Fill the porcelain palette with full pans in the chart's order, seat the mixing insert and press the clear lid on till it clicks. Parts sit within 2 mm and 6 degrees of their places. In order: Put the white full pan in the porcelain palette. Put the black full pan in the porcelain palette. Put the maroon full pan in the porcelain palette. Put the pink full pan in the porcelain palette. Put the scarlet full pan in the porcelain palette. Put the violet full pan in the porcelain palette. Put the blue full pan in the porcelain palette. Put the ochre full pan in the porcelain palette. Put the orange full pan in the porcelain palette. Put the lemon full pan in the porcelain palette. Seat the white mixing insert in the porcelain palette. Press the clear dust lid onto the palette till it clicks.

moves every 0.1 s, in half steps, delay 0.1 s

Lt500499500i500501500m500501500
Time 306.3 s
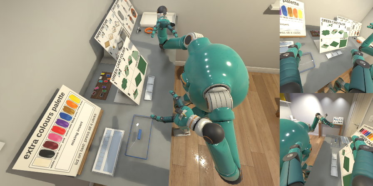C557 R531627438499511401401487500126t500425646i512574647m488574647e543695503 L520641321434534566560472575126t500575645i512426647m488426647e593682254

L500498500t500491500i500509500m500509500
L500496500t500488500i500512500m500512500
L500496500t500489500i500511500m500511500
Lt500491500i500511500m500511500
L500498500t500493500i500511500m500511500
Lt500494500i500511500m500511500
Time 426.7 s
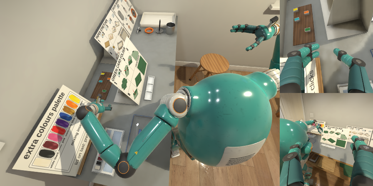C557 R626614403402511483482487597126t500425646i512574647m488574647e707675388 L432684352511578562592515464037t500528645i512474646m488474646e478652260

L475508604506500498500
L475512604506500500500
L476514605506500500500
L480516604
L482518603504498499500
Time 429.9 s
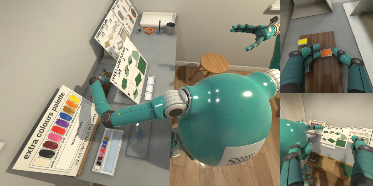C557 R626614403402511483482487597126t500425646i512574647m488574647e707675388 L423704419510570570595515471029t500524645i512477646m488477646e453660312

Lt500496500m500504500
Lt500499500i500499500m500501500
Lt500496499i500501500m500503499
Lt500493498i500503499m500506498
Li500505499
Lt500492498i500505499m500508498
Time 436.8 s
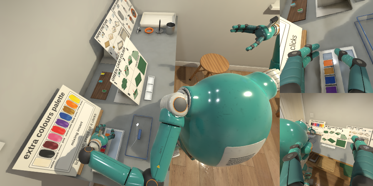C557 R626614403402511483482487597126t500425646i512574647m488574647e707675388 L438695313509570571593519470038t500529645i512474646m488473647e503660246

L493470599504498499500
L489476605504496499500
L484482604504496499500
L482486603504496499500e439494536
L479490602504496499500
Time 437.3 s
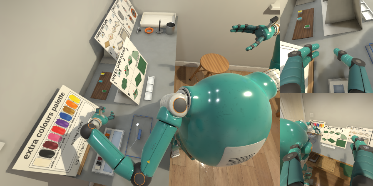C557 R626614403402511483482487597126t500425646i512574647m488574647e707675388 L436687340508568573594519473037t500528646i512474647m488473647e491659252

L475494604506496498500
L473496602504494500500
L473498602504494500500
L473502604504496499500
L471506603504496499500
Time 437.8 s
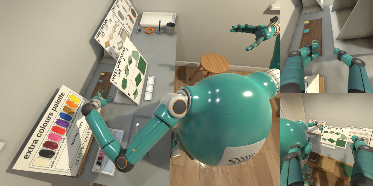C557 R626614403402511483482487597126t500425646i512574647m488574647e707675388 L429685368506565576596518477037t500528646i512474647m488473647e474659266

L468508602504496500500
L468510602504496500500e452494576
L468510602504496500500
L468514600504498500500
L466518601504500499500
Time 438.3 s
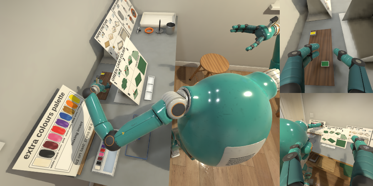C557 R626614403402511483482487597126t500425646i512574647m488574647e707675388 L421687397504562579596518480037t500528646i512474647m488473647e460658288

L463522600504500499500
L464524597504500500500
L466526590504502500500
L470526578504504500500
L476528561
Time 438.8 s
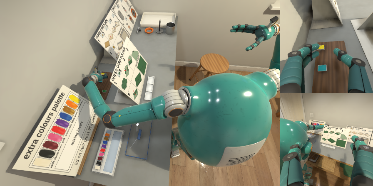C557 R626614403402511483482487597126t500425646i512574647m488574647e707675388 L411692423506559581596518480037t500528646i512474647m488473647e454662316

L484528542502502499500
L490522525
L495516510
L499508503
hold
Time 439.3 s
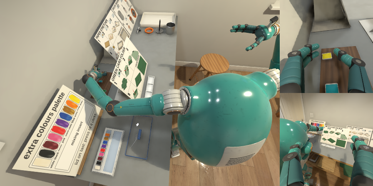C557 R626614403402511483482487597126t500425646i512574647m488574647e707675388 L407698433508557582596518479037t500528646i512474647m488473647e455666331

hold
hold
L499510498
L499518496
L499522498
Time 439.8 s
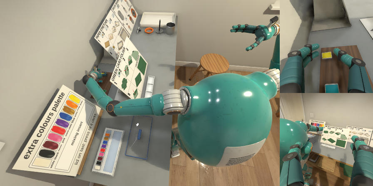C557 R626614403402511483482487597126t500425646i512574647m488574647e707675388 L407700433507557582596518479037t500528646i512474647m488473647e455666331

L500520500
L500514500
L500508500
hold
hold
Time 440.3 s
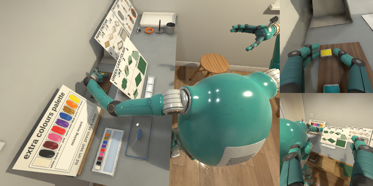C557 R626614403402511483482487597126t500425646i512574647m488574647e707675388 L407704432507557582596518479037t500528646i512474647m488473647e456668332

Lt500496500i500504500m500504500
Lt500495500i500505500m500505500
Lt500495500i500505500m500505500
Lt500495500i500505500m500505500
Lt500499500i500501500m500501500
Lt500496499i500503499m500504499
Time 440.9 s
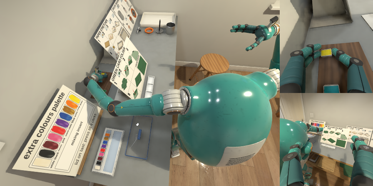C557 R626614403402511483482487597126t500425646i512574647m488574647e707675388 L407704432507557582596518479026t500522646i512480647m488478647e456668332

Lt500493497i500505498m500506498
Lt500491497i500506498m500507498
Lt500493498
Lm500508497
Li500502500m500509498
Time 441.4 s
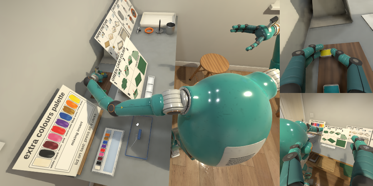C557 R626614403402511483482487597126t500425646i512574647m488574647e707675388 L407704432507557582596518479021t500519645i512485645m488478647e456668332

Lt500494498m500510497
hold
hold
L500494500
L502486495
L507474485498498501500
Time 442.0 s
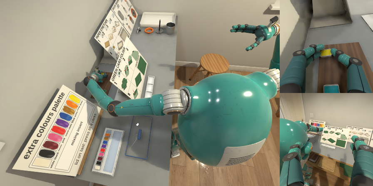C557 R626614403402511483482487597126t500425646i512574647m488574647e707675388 L407703432507557582596518479020t500519645i512487645m488478647e456668332

L512464470
L519458450498496501500e486470420
L527456432496496501500e490462401
L532458417496498501500
L534462410498498501500
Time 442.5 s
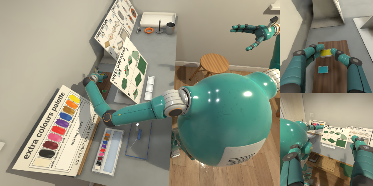C557 R626614403402511483482487597126t500425646i512574647m488574647e707675388 L412693420504559580596519481020t500519645i512487645m488478647e454662315

L536470403
L533474402498500501500
L532480400498502501500
L532484398500504500500
L531490396502506499500
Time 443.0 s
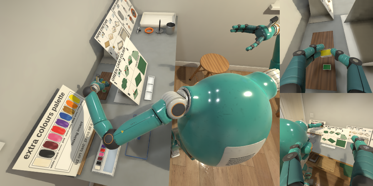C557 R626614403402511483482487597126t500425646i512574647m488574647e707675388 L422686394503561579596520481020t500519645i512487645m488478647e460657287

L531494396502506499500
L529498397502506499500
L529500397504506499500
L529504397504506499500e566510436
L528508395502506499500
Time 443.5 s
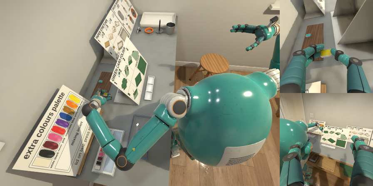C557 R626614403402511483482487597126t500425646i512574647m488574647e707675388 L430684366507559580595520477020t500519645i512487645m488478647e475661266

L524512395503506501500
L520516396
L516518397502504499500
L515520398502504499500
L511524400
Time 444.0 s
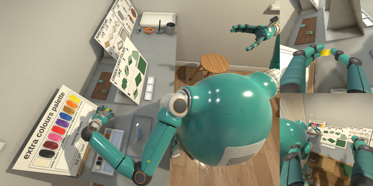C557 R626614403402511483482487597126t500425646i512574647m488574647e707675388 L436688338509557581594521474020t500519645i512487645m488478647e493664253

L509528400500504500500
L504528411
L501530425
L499530442
L498528460
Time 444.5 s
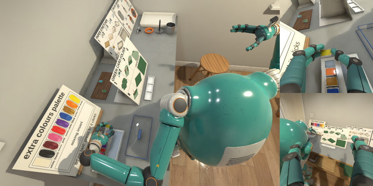C557 R626614403402511483482487597126t500425646i512574647m488574647e707675388 L437696314511557581594521473020t500519645i512487645m488478647e504665248

L498522479
L499514492
L499508498
hold
hold
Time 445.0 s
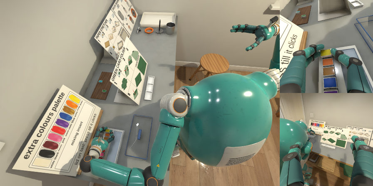C557 R626614403402511483482487597126t500425646i512574647m488574647e707675388 L437700310511557581594521472020t500519645i512487645m488478647e505666248

hold
L503506501
L504512500500498500500
L503512501
L500508500
L500508500
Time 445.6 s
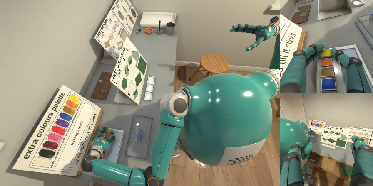C557 R626614403402511483482487597126t500425646i512574647m488574647e707675388 L438702310510557581594521473020t500519645i512487645m488478647e506667249

L500508500
hold
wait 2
Lt500497500m500506499
L501502497t500499500m500501500
Lt500502500i500498500m500498500
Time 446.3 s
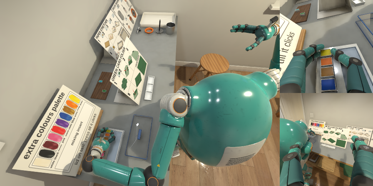C557 R626614403402511483482487597126t500425646i512574647m488574647e707675388 L438703310510557581594521473020t500520645i512487645m488478647e506668249

Lt500503500i500497500m500497500
Lt500504500i500496500
Lm500498500
hold
Lt500504500m500501499
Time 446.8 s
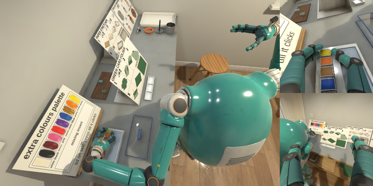C557 R626614403402511483482487597126t500425646i512574647m488574647e707675388 L438703310510557581594521473025t500521644i512483645m488475647e506668249

L500496500
L500488500m500501500
L500474500i500497500
L500462500t500500501i500495501
L501450502t500500501i500495501
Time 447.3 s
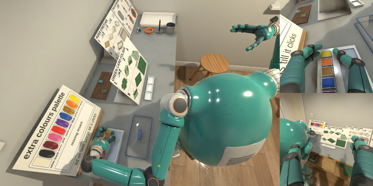C557 R626614403402511483482487597126t500425646i512574647m488574647e707675388 L438700309510557581594521473029t500525644i512482645m488475647e506667248

L499440503m500501500
L498442501i500497501
L500452500
L500466500
L500478500
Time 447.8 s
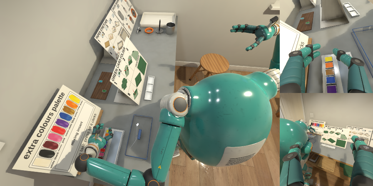C557 R626614403402511483482487597126t500425646i512574647m488574647e707675388 L438686310510558581594521473031t500525645i512477646m488476647e505660246

L500488500
L500496500
hold
hold
B498499503
B493496513
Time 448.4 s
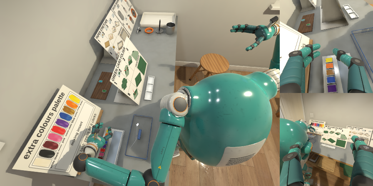C557 R626614403402511483482487597126t500425646i512574647m488574647e707675388 L438684310510557581594521473031t500525645i512476646m488476647e505659245

B487491526
B480486540
B474482551
B468478561
B465475569
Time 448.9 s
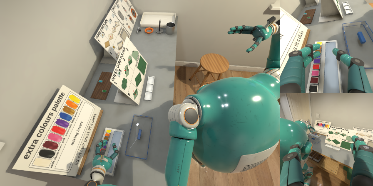C557 R623614398406511468466487593126t500425646i512574647m488574647e705675396 L452684276497557582597521488031t500525645i512476646m488476647e528659223

B463474574
B462473575
B463473574
B465475570
B468477564
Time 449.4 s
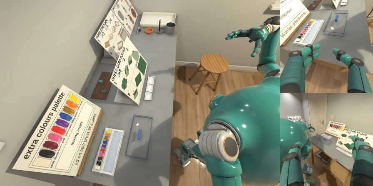C557 R621614389417511445444487582126t500425646i512574647m488574647e701675406 L485684228477557579597521513031t500525645i512476646m488476647e567659198

B472480556
B477484547
B483489534
B489493520
L496502501500500500500
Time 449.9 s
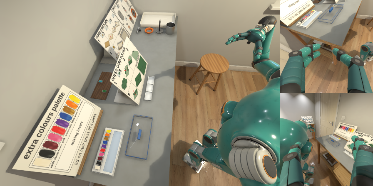C557 R620614382428511431431487571126t500425646i512574647m488574647e696675414 L515683200463557573593521530031t500525645i512476646m488476647e605659184

hold
hold
hold
hold
hold
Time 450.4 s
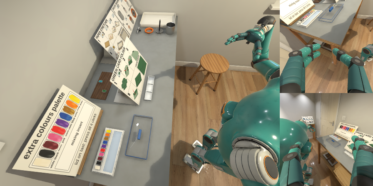C557 R620614382428511431430487571126t500425646i512574647m488574647e695675415 L516684200463557573593521530031t500525645i512476646m488476647e607659184

hold
hold
L500500511t500506500i500494500m500494500
L501500525500502500500t500512500i500488500m500488500
L499502541
L497504555499504498500i500492500
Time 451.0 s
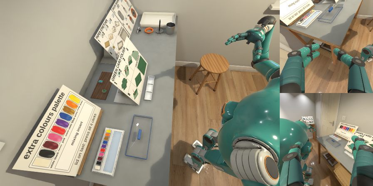C557 R620614382428511431430487571126t500425646i512574647m488574647e695675415 L516684202463557573593521530041t500529646i512472647m488472647e608659184

L497504572499504498500
L498504584499506498500
L498504595497506499500t500501500
L497504604497508499500
L498504606499508498500
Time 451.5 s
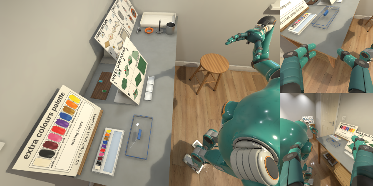C557 R620614382428511431430487571126t500425646i512574647m488574647e695675415 L515685222467559574595520526055t500537645i512464646m488464647e609661185

L496504607499508498500
L498504606499510498500
L498504606497510499500
L495504605497510499500
L495506605497510499500
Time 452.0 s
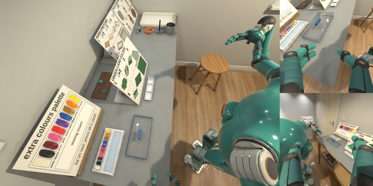C557 R620614382428511431430487571126t500425646i512574647m488574647e695675415 L515686251475561575597519517056t500537645i512464646m488464647e600663184

L495506605499510498500
L497506604497510499500
L497506604497510497500
L495506605497510497500
L494508603497510499500
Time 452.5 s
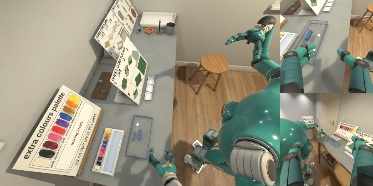C557 R620614382428511431430487571126t500425646i512574647m488574647e695675415 L514688280483563576598518507056t500537645i512464646m488464647e577663184

L495508605497512499500
L495508605497512499500
L493508605497510499500
L495508605497510499500
L495508605497510499500
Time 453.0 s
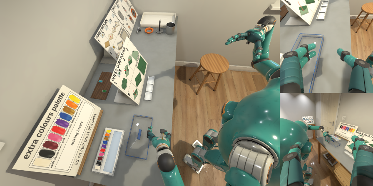C557 R620614382428511431430487571126t500425646i512574647m488574647e695675415 L513690309492565576599516496056t500537645i512464646m488464647e545662196

L495508605497510499500
L493510605497512499500
L493510605497512497500
L495508609497510499500
L496508608497510499500
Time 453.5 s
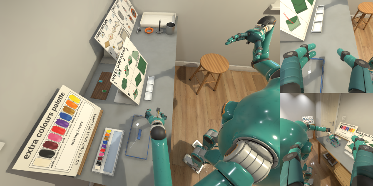C557 R620614382428511431430487571126t500425646i512574647m488574647e695674415 L511692338500567574598515486056t500537645i512464646m488464647e521663221

L496508607497510499500
L493508605498508501500
L494510607498508501500
L495512605497508499500
L493510605497506499500
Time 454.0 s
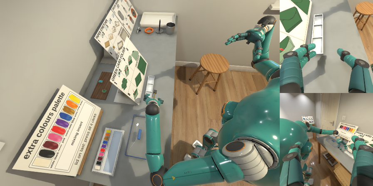C557 R620614382428511431430487571126t500425646i512574647m488574647e695674415 L510695366507569572597513478056t500537645i512464646m488464647e513672252

L494512596498506501500
L493512584
L493514565500504500500
L493514548
L494514528
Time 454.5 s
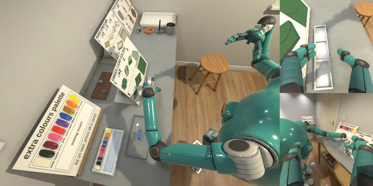C557 R620614382428511431430487571126t500425646i512574647m488574647e695674415 L508698391511570570595512472056t500537645i512464646m488464647e514673278

L495510515
L498506505
hold
hold
hold
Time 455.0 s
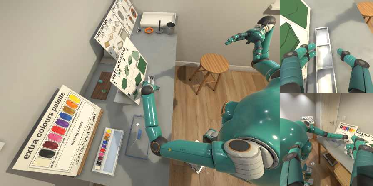C557 R620614382428511431430487571126t500425646i512574647m488574647e695675415 L507700395511570570595512472056t500537645i512464646m488464647e515674282

L490508497501498502500
L484516498501496504500
L487520499500496504500
L496520501
L500516500501498502500
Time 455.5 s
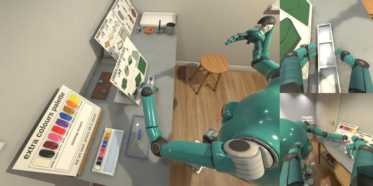C557 R620614382428511431430487571126t500425646i512574647m488574647e695675415 L505704394508571570595515474056t500537645i512464646m488464647e516675281

L500512500
hold
hold
Lt500496500i500504500m500504500
Lt500495500i500505500m500505500
Lm500505500
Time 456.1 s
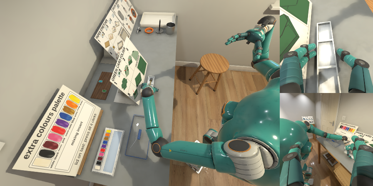C557 R620614382428511431430487571126t500425646i512574647m488574647e695675415 L505706395507570571596515475053t500536645i512465647m488466647e516676281

Lt500495500i500505500m500505500
Lt500495500i500505500m500506500
Lt500501500i500505500m500501500
Lt500498500i500501500m500503499
Lt500494498i500502499m500505498
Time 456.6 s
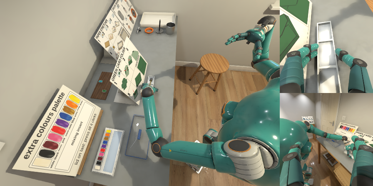C557 R620614382428511431430487571126t500425646i512574647m488574647e695675415 L505706394507570571596515475043t500531645i512473646m488469647e516676281

Lt500490498i500504499m500508498
hold
Lt500491498i500504499m500509498
Lm500511498
hold
Li500501500
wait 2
L502494499
L500486496
